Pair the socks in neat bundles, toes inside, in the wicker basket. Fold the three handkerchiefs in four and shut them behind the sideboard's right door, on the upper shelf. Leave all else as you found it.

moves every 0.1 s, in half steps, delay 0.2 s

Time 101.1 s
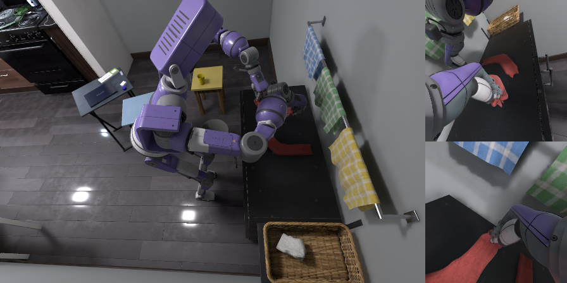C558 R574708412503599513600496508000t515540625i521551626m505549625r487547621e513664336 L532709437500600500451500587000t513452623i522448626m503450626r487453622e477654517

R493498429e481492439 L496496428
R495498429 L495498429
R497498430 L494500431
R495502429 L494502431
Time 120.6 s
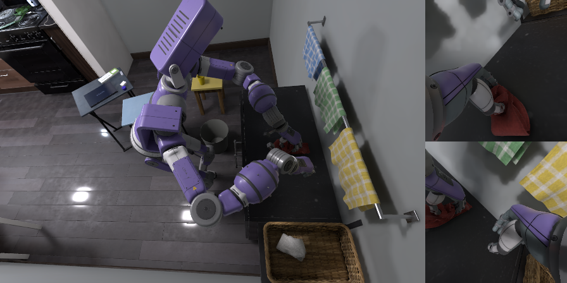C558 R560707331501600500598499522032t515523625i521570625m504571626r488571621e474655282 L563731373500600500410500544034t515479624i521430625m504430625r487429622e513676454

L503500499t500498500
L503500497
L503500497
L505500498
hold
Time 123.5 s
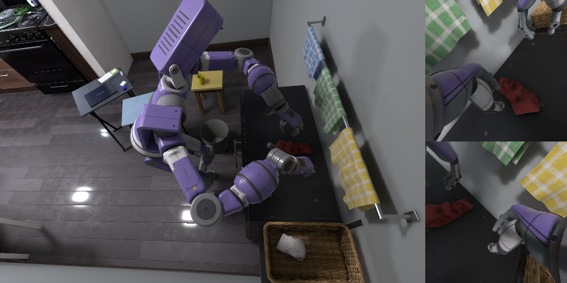C558 R560707331501600500598499522032t515523625i521570625m504571626r488571621e474655282 L561710387501600500411501546032t515477624i521430625m504430625r487429622e514666470

L487492566500502500500e477488564
L485494571500504500500
L487494579
L485496582
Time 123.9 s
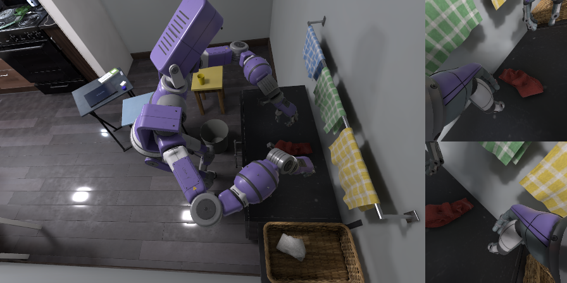C558 R560707331501600500598499522032t515523625i521570625m504571626r488571621e474655282 L557708403501600500413501549032t515477624i521430625m504430625r487429622e508664484

L485496589500504500500
L485498589
L487500579
L491500561501502503500e464482544
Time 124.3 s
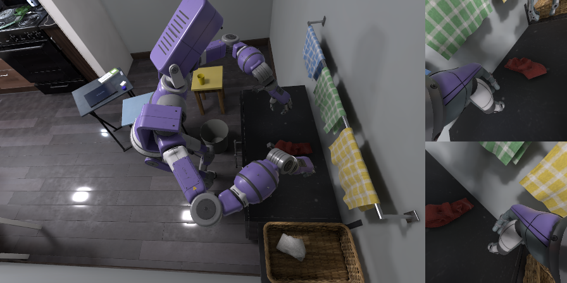C558 R560707331501600500598499522032t515523625i521570625m504571626r488571621e474655282 L554707420501600500414501551032t515477624i521430625m504430625r487429622e498662499

L497498531
L500498511
L500502500500500500500
hold
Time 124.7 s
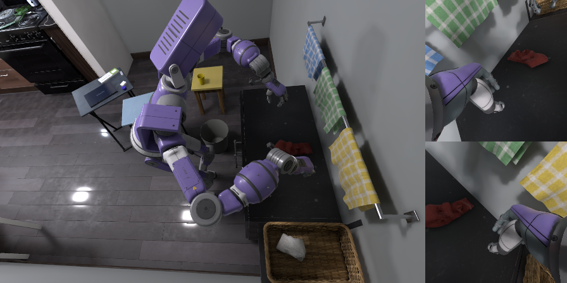C558 R560707331501600500598499522032t515523625i521570625m504571626r488571621e474655282 L553707428500600500414500551032t515477624i521430625m504430625r487429622e492660505

R501500503
R499502513500504500500
R495506524498510499500
R492512538499514497500
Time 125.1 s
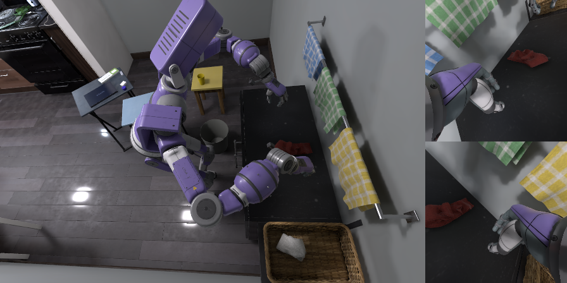C558 R560707332501600500598499521032t515523625i521570625m504571626r488571621e475655283 L553707428500600500414500551032t515477624i521430625m504430625r487429622e492660505

R492516548501518498500e523508513
R493518551501520498500
R491516550499520497500
R489518551499520497500
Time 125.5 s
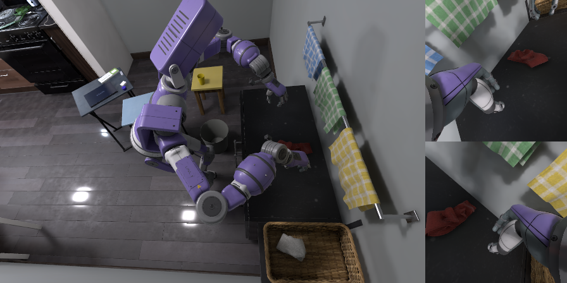C558 R558711343502600500600498506032t515523625i521570625m504571626r488571621e479657286 L553707428500600500414500551032t515477624i521430625m504430625r487429622e492660505

R491516552501520496500
R491518552501518496500
R489518551499518497500
R489518551499520497500e539520539
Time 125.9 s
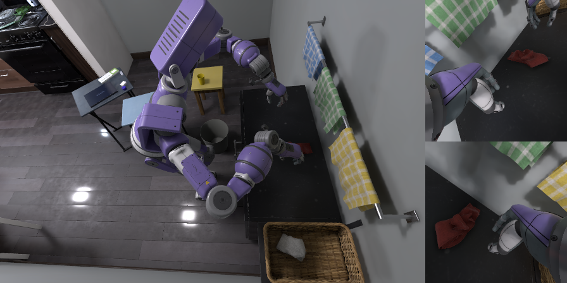C558 R555714353505600500600495493032t515523625i521570625m504571626r488571621e486663292 L553707428500600500414500551032t515477624i521430625m504430625r487429622e492660505

R489520556499520497500e541522544
R488518560499520497500e542526553
R486518563499520497500e540530558
R487518561500520496500e538530562
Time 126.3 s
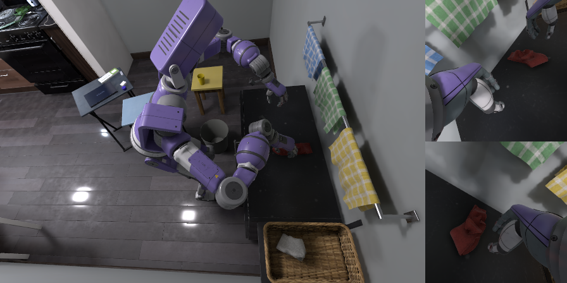C558 R552718366507600498597493476032t515523625i521570625m504571626r488571621e494668301 L553707428500600500414500551032t515477624i521430625m504430625r487429622e492660505

R487522555499520497500e533530560
R490524541499522497500e525528552
R494528526499520497500e514524542 L500498500
R498538512499512497500e503524525
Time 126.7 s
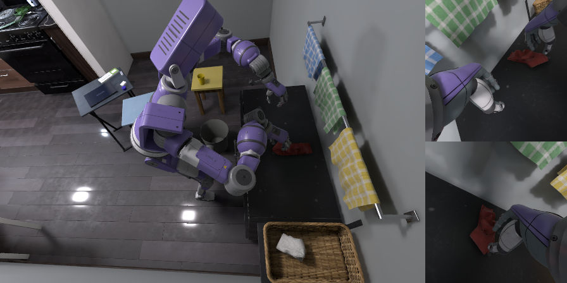C558 R550723376509600496592491463032t515523625i521570625m504571626r488571621e501674314 L553707428500600500414500551032t515477624i521430625m504430625r487429622e492660505

R501544503e496520509
R503544499
R505532498
R503520499
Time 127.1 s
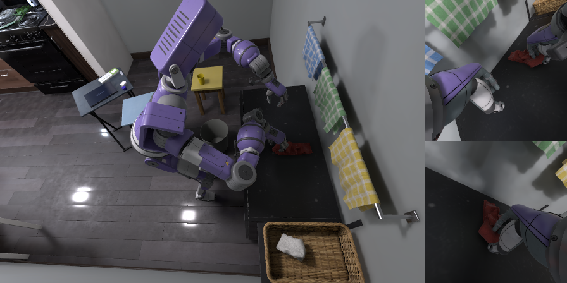C558 R550731378510599495590489458032t515523625i521570625m504571626r488571621e501679318 L553707428500600500414500551032t515477624i521430625m504430625r487429622e492660505

hold
R500506500i500502500
hold
Rt500502500i500501500m500499500
R501504498t500506500i500497501m500495500r500496500
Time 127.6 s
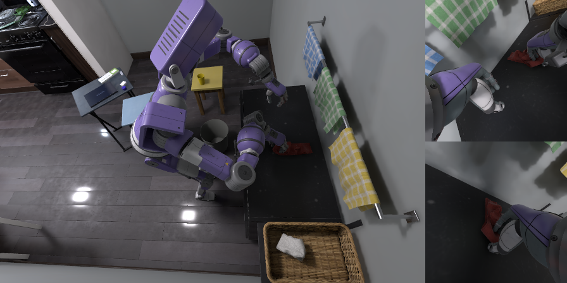C558 R550733377510599495590489458031t515523625i521569625m504570625r488571621e500680318 L553707428500600500414500551032t515477624i521430625m504430625r487429622e492660505

R503504497
R503506497t500505500i500496500m500495500r500496500
R503506497t500505500i501495500m500495500r500496500
Rt500505500i501495500m500495500r500496500
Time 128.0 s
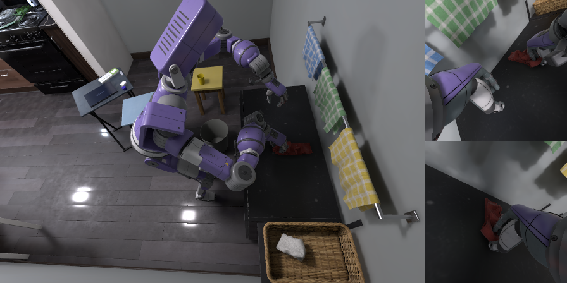C558 R551733377510599495590489458022t515529625i520565625m504566625r488567621e500680318 L553707428500600500414500551032t515477624i521430625m504430625r487429622e492660505

R501506498t500505500i500496500m500495500r500496500
R503506499t500505500i500495500m500495500r500496500
R503506499t500506500i500495500m500495500r500496500
R503508499t500506500i500495500m500495500r500496500
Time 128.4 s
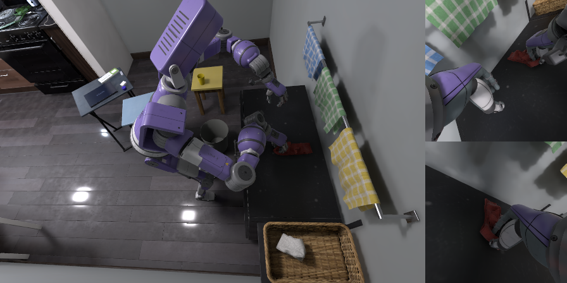C558 R552733377510599495590489458011t515534625i521560625m504560625r488562621e500679318 L553707428500600500414500551032t515477624i521430625m504430625r487429622e492660505

R503508499t500506500i500494500m500495500r500496500
R501508498t500507500i500494500m500494500r500496500
R501508496t501509499i500493500m500494500r500496500
Rt501506498i500498499m500493499r500496500
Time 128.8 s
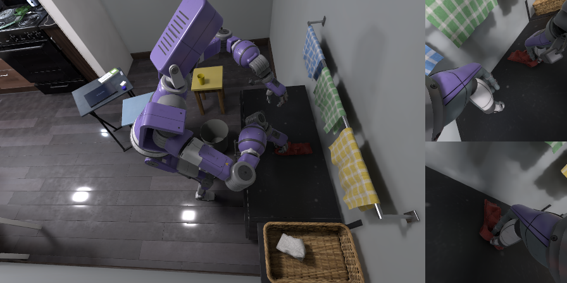C558 R553733376510599495590489458002t514538626i521555627m504555626r488556621e500679318 L553707428500600500414500551032t515477624i521430625m504430625r487429622e492660505

Rt502517494i499491496m500495497r500493500
Rt504533486i498482492m501491495r500492500
Rt506547476i498476488m501487493
R498508499t507549474i497475487
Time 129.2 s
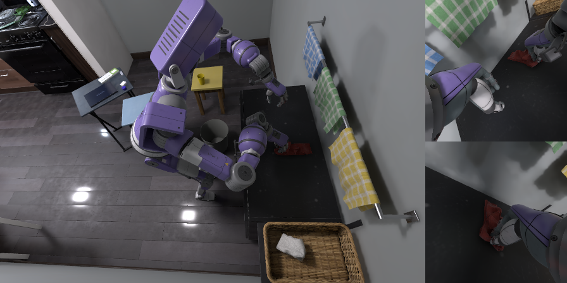C558 R553733376510599495590489458000t514538626i522551626m504552625r488550622e500679318 L553707428500600500414500551032t515477624i521430625m504430625r487429622e492660505

hold
Ri497473486
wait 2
R501498498499498502500
R503488497499496502500
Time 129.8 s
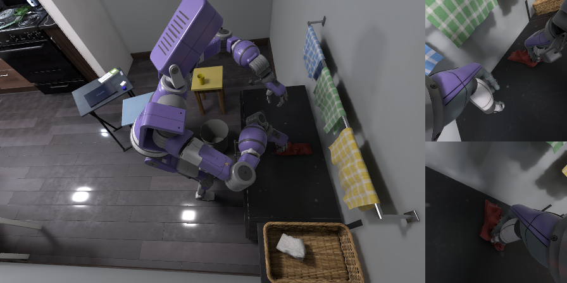C558 R553733376510599496590489458000t514541626i521553627m501551625r488547621e500679318 L553707428500600500414500551032t515477624i521430625m504430625r487429622e492660505

R508476497500494500500
R511468498502492501500
R516466498501488503500e505472487
R520468497501486503500
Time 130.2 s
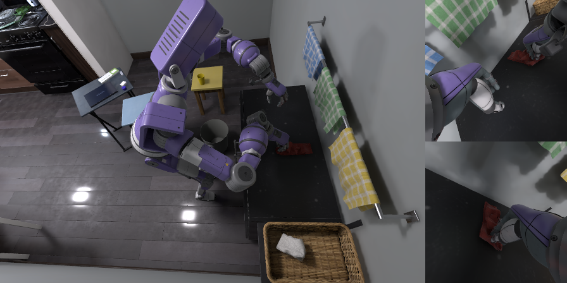C558 R554728376510599496592490462000t514542626i521554627m501551625r488547621e501677316 L553707428500600500414500551032t515477624i521430625m504430625r487429622e492660505

R526472495501484503500
R530474494501482503500
R533478493501482503500
R534484494501482503500
